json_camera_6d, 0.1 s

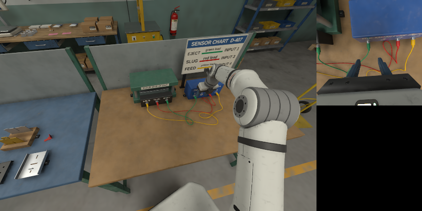R 297 -74 799, -6 45 89, 98 -16 14, 52. Base. Head 61 49. Camera 679, 0 -65 -76
{"arm": {"position": [0.297, -0.074, 0.799], "rotation": [-0.211, -0.879, 0.428, 0.976, -0.164, 0.144], "gripper": 0.052}, "base": [0.000, 0.000, 0.000], "head": [1.058, 0.862]}

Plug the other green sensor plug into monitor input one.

{"arm": {"position": [0.305, -0.062, 0.754], "rotation": [-0.210, -0.877, 0.433, 0.976, -0.162, 0.145], "gripper": 0.052}, "base": [0.000, 0.000, 0.000], "head": [1.057, 0.862]}
